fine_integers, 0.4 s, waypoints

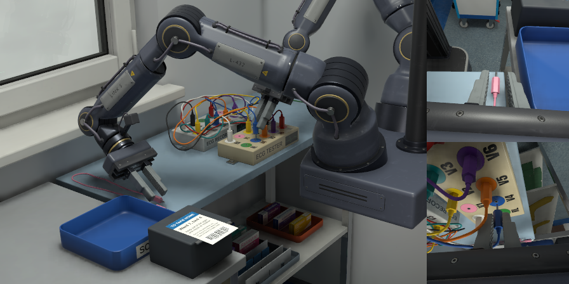R 383 29 85, 14 54 -83, -97 26 1, 13. L 379 421 45, -83 7 -56, 8 100 0, 25. Base. Camera -616 1417 707, 59 -72 -36, -78 -63 -3
38329,2872,8486,-15946,20888,4966,1274,37864,42139,4545,-930,-21630,-439,2542,0,0,0

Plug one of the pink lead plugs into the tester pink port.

38364,2784,8332,-15950,20890,4966,24,37898,42019,3958,-943,-21666,-448,2542,-9,-21,-4
